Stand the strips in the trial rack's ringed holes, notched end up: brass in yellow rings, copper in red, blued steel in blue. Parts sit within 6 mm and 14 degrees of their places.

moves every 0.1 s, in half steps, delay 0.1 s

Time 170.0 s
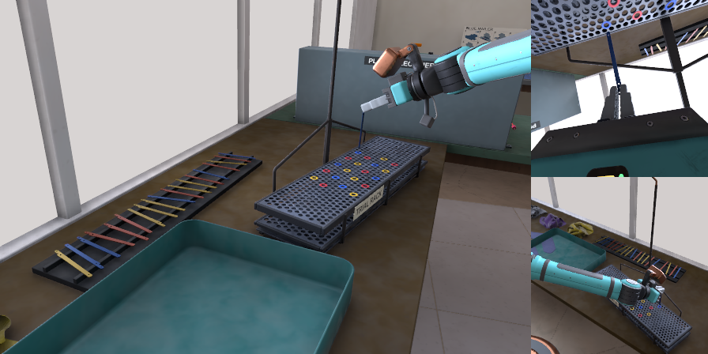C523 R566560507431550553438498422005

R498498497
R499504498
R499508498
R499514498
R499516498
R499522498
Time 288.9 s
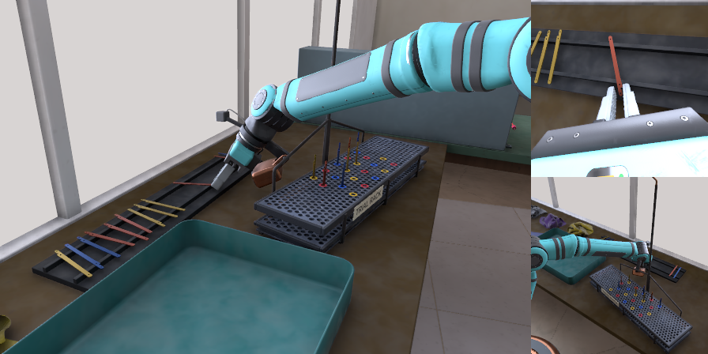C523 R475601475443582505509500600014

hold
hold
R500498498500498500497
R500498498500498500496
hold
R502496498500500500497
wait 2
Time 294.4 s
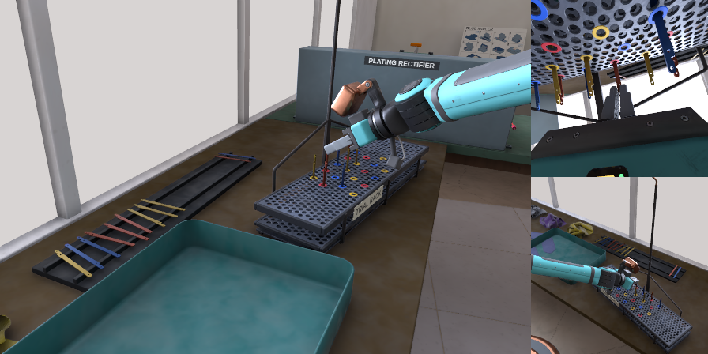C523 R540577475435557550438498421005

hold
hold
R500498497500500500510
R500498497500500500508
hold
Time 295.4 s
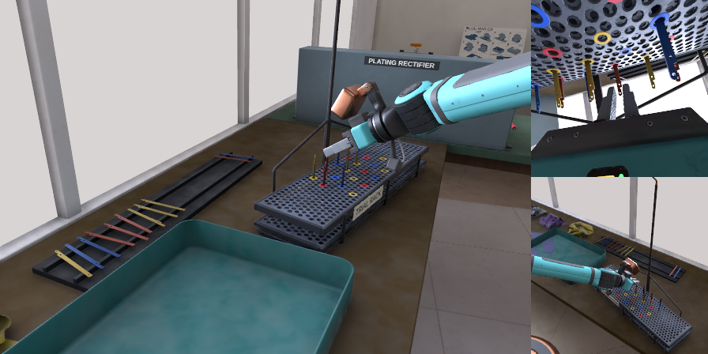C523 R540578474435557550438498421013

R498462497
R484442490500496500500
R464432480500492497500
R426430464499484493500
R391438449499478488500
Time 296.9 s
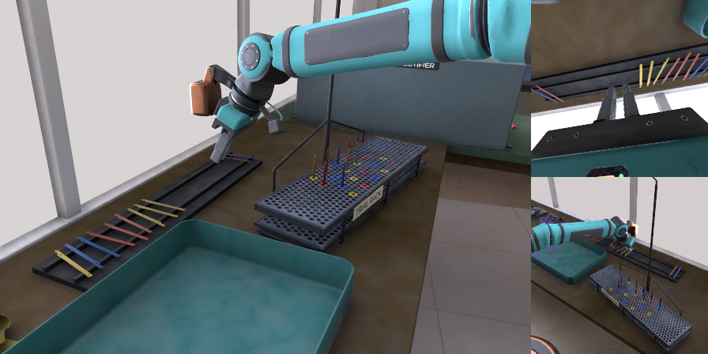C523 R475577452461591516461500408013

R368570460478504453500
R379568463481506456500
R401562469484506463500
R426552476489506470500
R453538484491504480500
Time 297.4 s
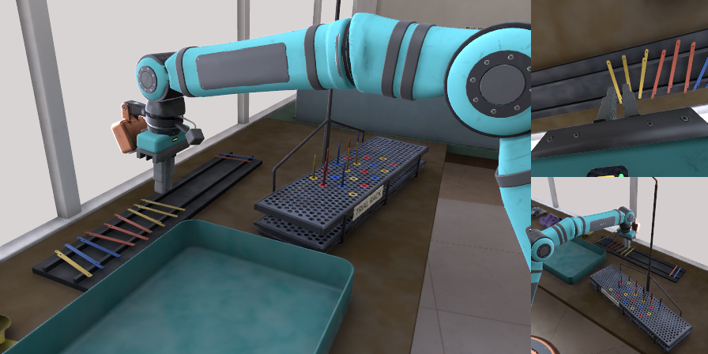C523 R449591444493600503458500409013

R476526491495502489500
hold
hold
R500500500
R500498500500500500500
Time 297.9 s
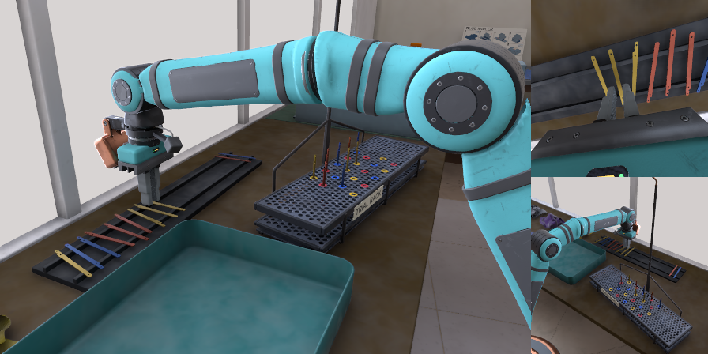C523 R445596443500600500457500410013

hold
hold
R504510500
R504524500
R503532501
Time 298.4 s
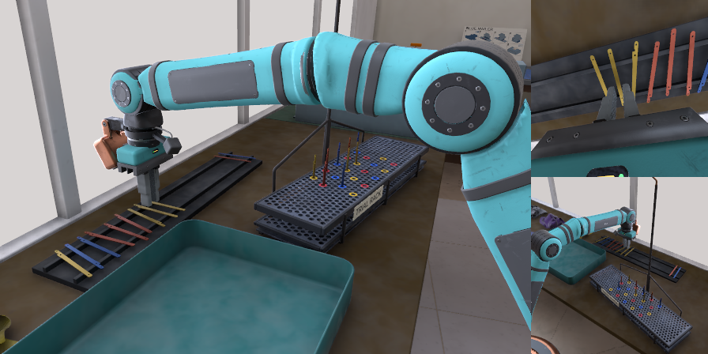C523 R444597443500600500457500410013

R503528501
R502516499
hold
R502500499
hold
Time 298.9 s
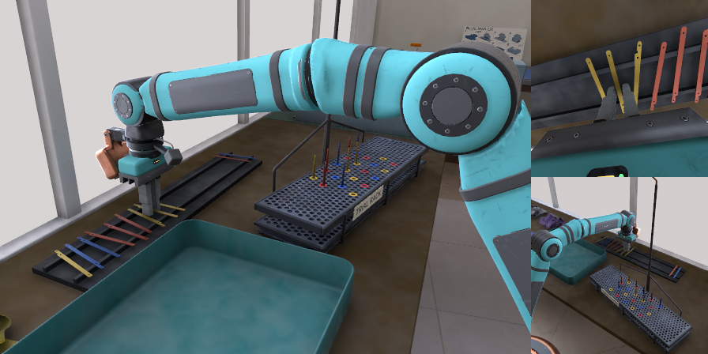C523 R444602443500600500457500410013

hold
hold
hold
R504496503
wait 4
R504498500500500500497
R504498500500500500496
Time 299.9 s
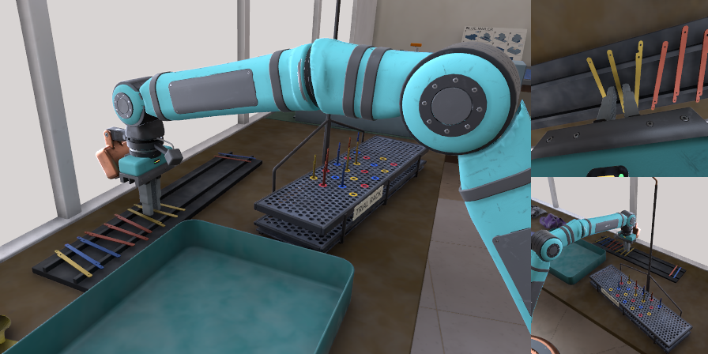C523 R444602443500600500457500410013

hold
R502496499500500500497
hold
hold
hold
hold
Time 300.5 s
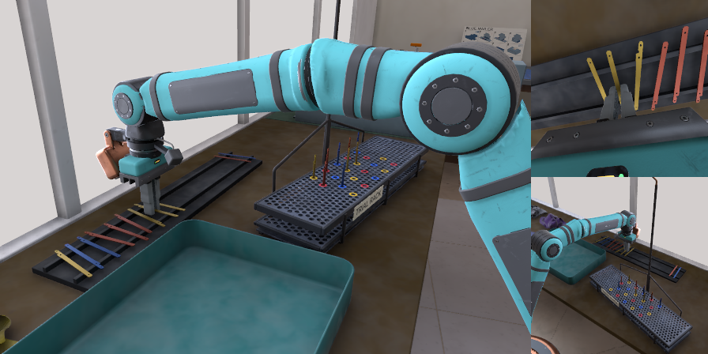C523 R445602443500600500457500410007

R503488501500504500500
R504478500500514500500
R504476500500538500500
R505480497500566500500
R505488497500594500500
R508492497501614502500
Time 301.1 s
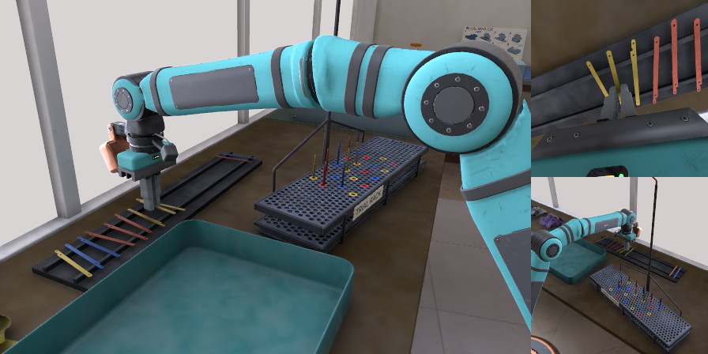C523 R445599443500600500441500420007

R509496497501624501500
R510496497500628500500
R508498497500628500500
R509498498500630500500
R508498496500630500500
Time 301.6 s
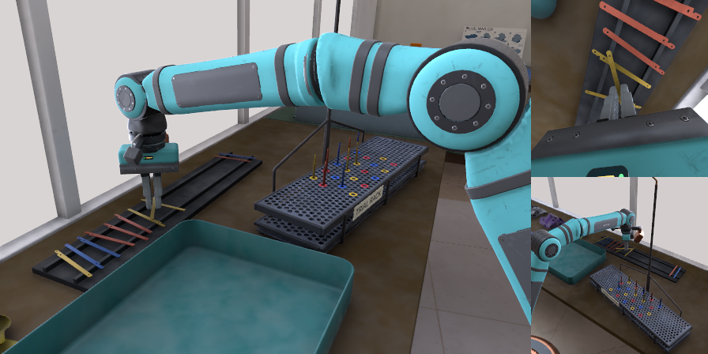C523 R446599443500600500400500494007

R510496497500630500500
R508496497500630500500
R508496498500630500500
R509496498500630500500
R508498496500628500500
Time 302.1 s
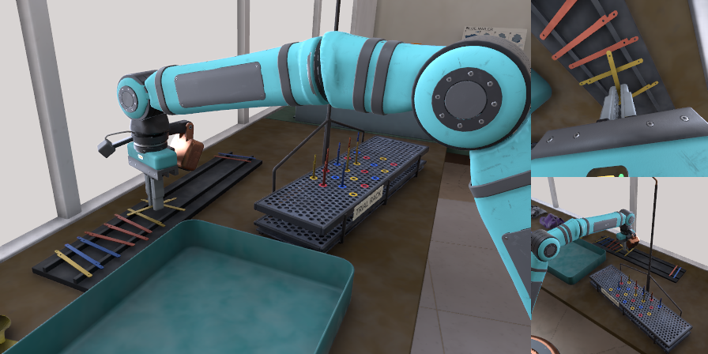C523 R447599442500600500437500578007

R508498498500622500500
R508500496500612500500
R508504497500592500500
R506508498500570500500
R504512499500542500500
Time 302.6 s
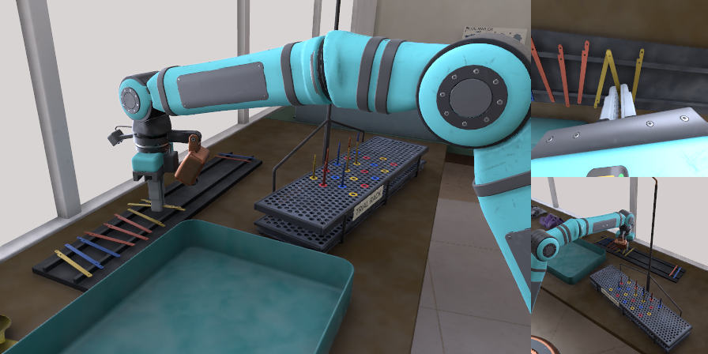C523 R449599441500600500517500599007

R502512499
R503508501500508500500
hold
hold
R502498499
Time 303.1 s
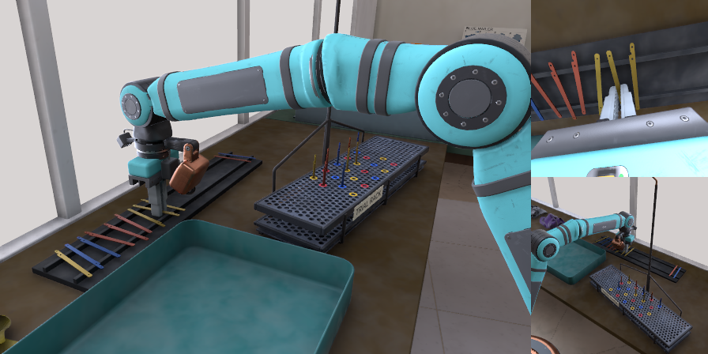C523 R449602441500600500536500593007

hold
hold
R504496499500500500507
hold
hold
R503498501
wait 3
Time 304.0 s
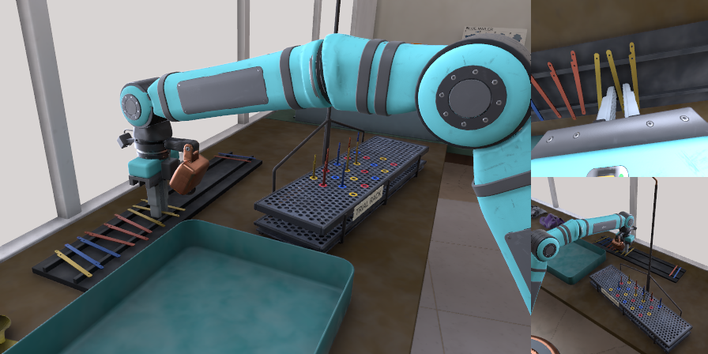C523 R449602441501600500536500593014

R502484499
R504470499501500504500
R509460496504500511500
R519460493508500521500
R531470486512500536500
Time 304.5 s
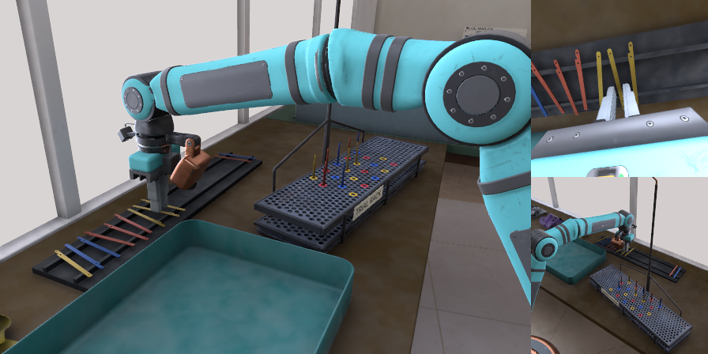C523 R449598441497600502536499593014

R542482482517500549500
R545488483519500550500
R541492484517500545500
R528496489512500532500
R519498493508500521500
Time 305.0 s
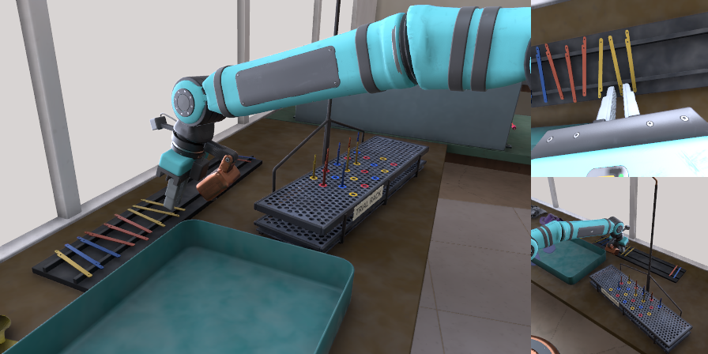C523 R457595438467593513536500593014

R511498496504500511500
hold
hold
hold
hold
R501510502
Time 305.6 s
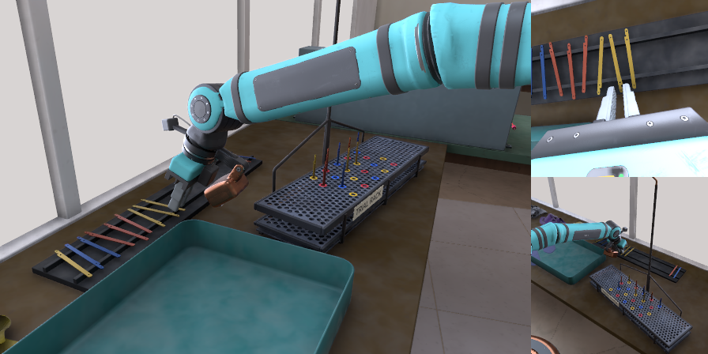C523 R458595437460591515536500593014

R501524502
R501532502
R502528499
R502516499
hold
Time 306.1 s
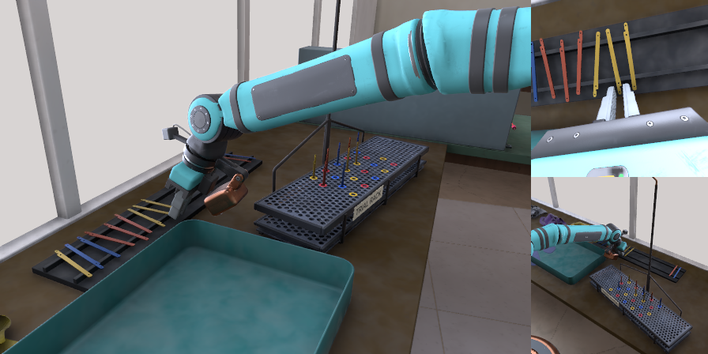C523 R458600437461591515536500593014

hold
hold
R502498499500500500497
hold
R502496499500500500497
hold
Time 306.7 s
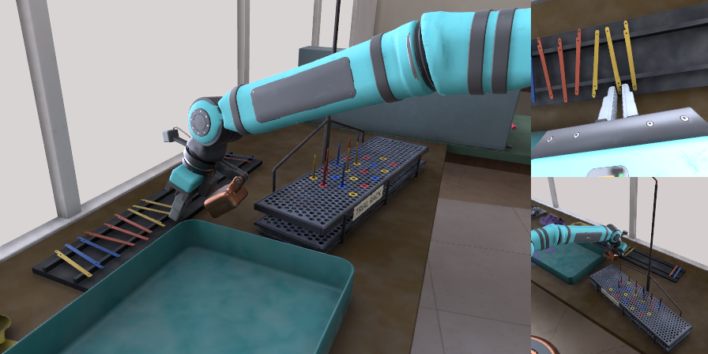C523 R458601437461591515536500593011

R502496499500500500497
hold
hold
hold
R502482499
R507464502503498501508
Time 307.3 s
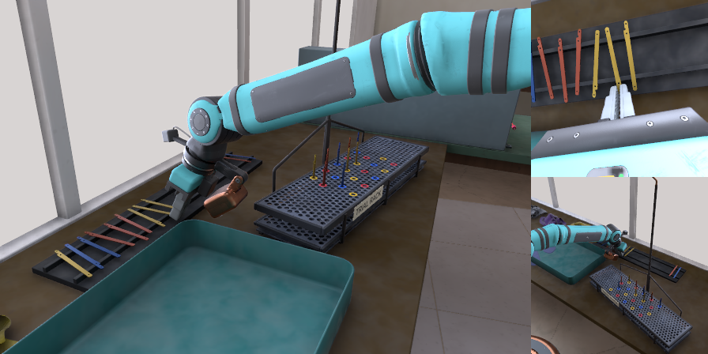C523 R458601437461591515536500593005

R520442507508490499500
R540426515516478498500
R569412526528462494500
R596404538540448493500
R617404546547438492500
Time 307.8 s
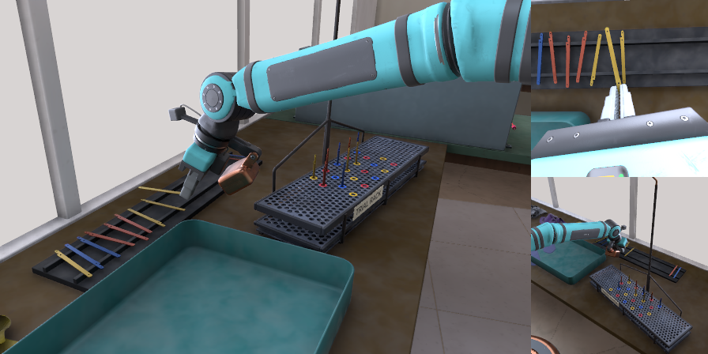C523 R465588440460590519521489597005

R629410553553434491500
R635416556556434492500
R639422557558436491500
R640426559559438494500
R642430561560440492500
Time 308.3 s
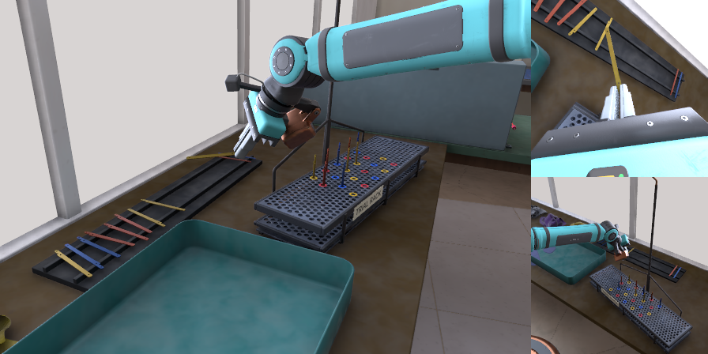C523 R492570452452582531475453585005

R640434561558444491500
R637438561559446489500
R635442560561448487500
R632444561561450487500
R629448561561452485500
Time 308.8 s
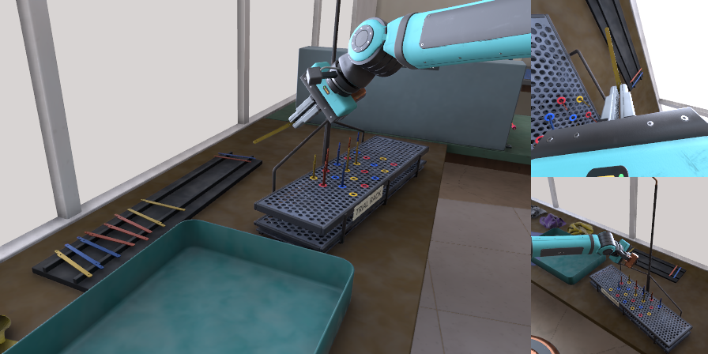C523 R521557465442570542444428541005

R625450561562452483500
R623454562564452478500
R621458563568452475500
R619460563569452473500
R617464561571454469500
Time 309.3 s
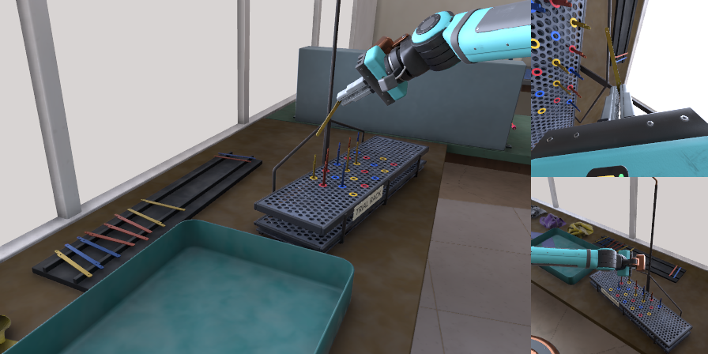C523 R547548478435558549429432485005

R616468561574454467500
R609476559574454465500
R605484557575456463500
R594496552568460465500
R576508540559468469500
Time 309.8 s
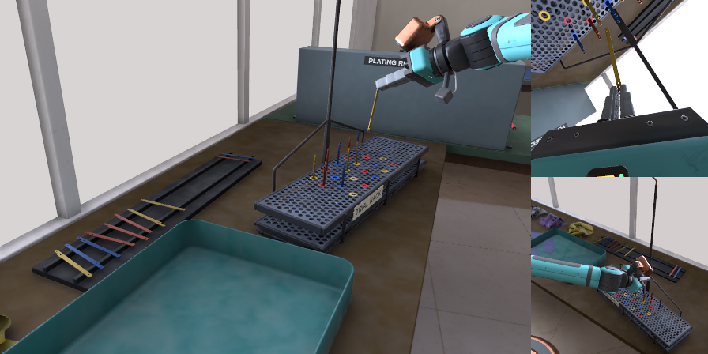C523 R571543491430547554430472434005

R552528527543476478500
R529550514526486487500
R514568507513494494500
R506578501
R502568496
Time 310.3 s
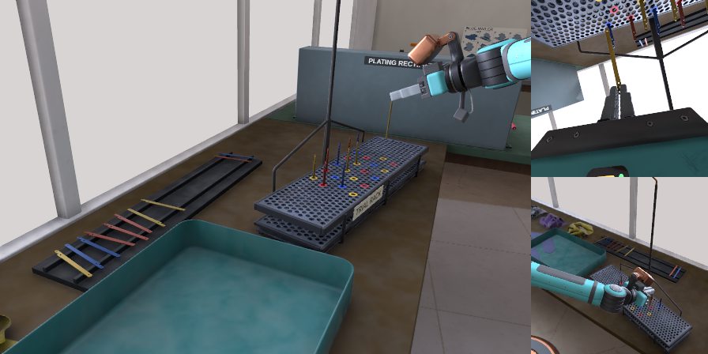C523 R580552497428542555438498421005

R500550497
R500530497
hold
hold
hold
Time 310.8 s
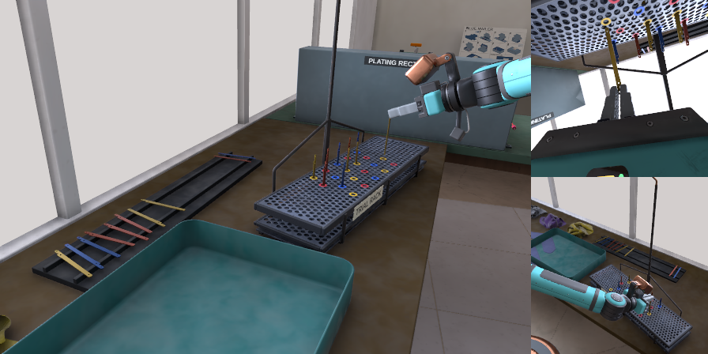C523 R580561497428542556438498421005

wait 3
R498496494
hold
hold
R498498497
hold
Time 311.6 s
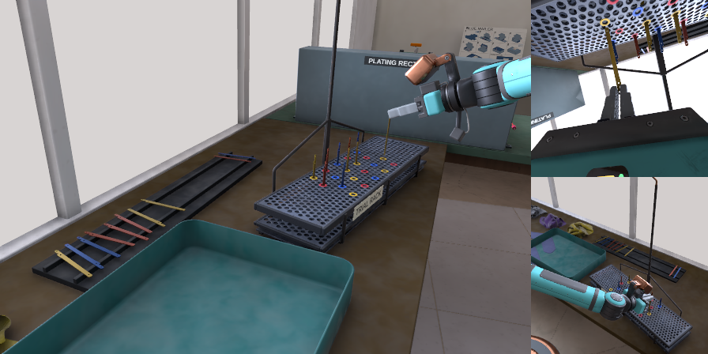C523 R580561496428542556438498421005

hold
hold
R500502497
R499510498
R500516500
R499524498
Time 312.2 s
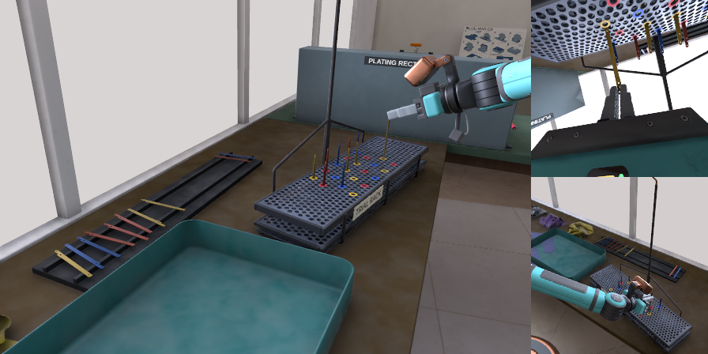C523 R579562496428542556438498421005

R500538497
R500552497
R500558497
R500554497
R500542497
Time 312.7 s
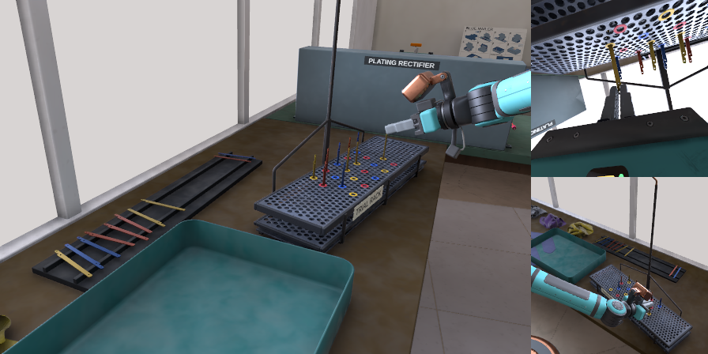C523 R579572496428542556438498421005

R500530497
R500518497
hold
hold
hold
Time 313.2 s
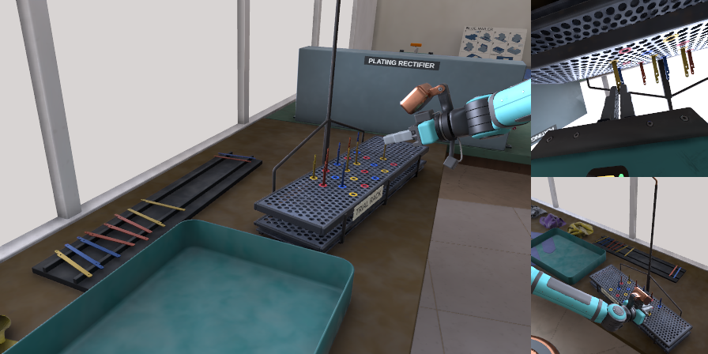C523 R579577496428542556438498421005

R500496497500500500510
R500496497500500500508
hold
hold
hold
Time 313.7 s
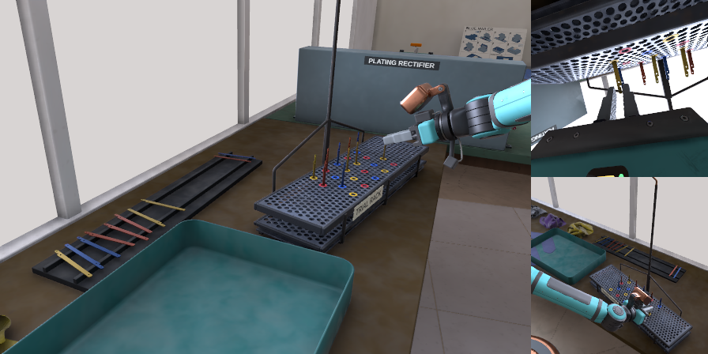C523 R579577496428542555438498421013

hold
R499480498
R496460495
R479438483499496496500
R457428468501492492500
R420428446499484486500
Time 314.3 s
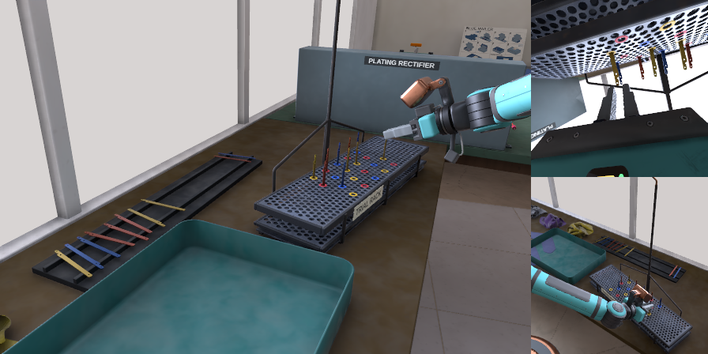C523 R578572496428542555439498421013

R390434430500480480500
R367446418501476477500
R355456417500476476500
R348468423502478473500
R342478438504482470500
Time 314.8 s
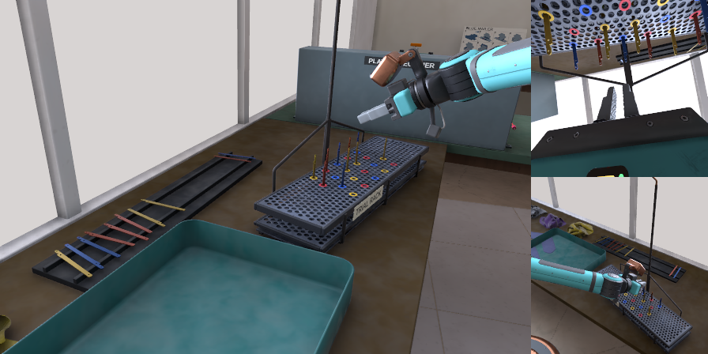C523 R556560482428552545450506413013

R338492460505486468500
R338508484506490463500
R345530517502492457500
R356548546498494451500
R375560574492496449500
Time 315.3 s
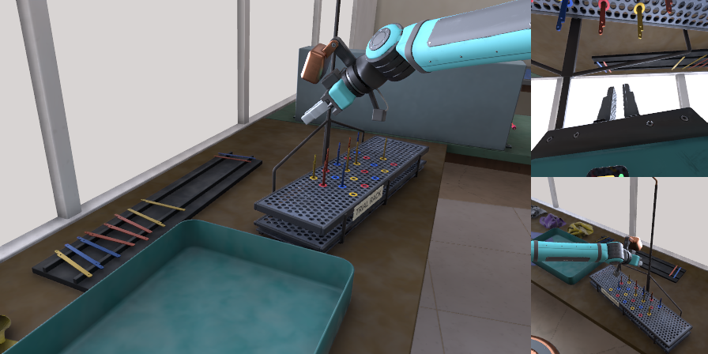C523 R523560476439569540462519409013

R395564594487500451500
R415564605482502456500
R427564607476502460500
R434562606473504463500
R440558603471504467500
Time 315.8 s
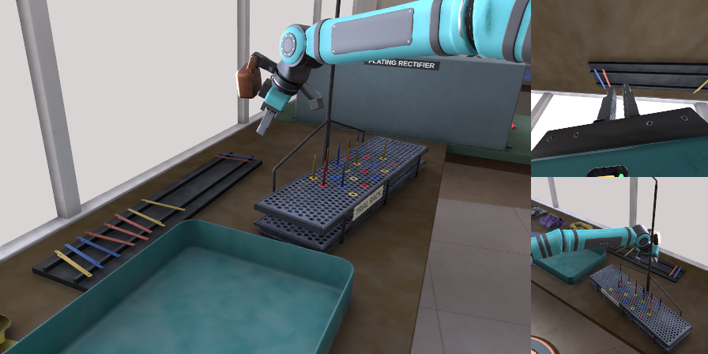C523 R500573495467589531471521407013

R444556599472504469500
R451554594473506473500
R454554589474506475500
R459554579476506476500
R464556568479506479500
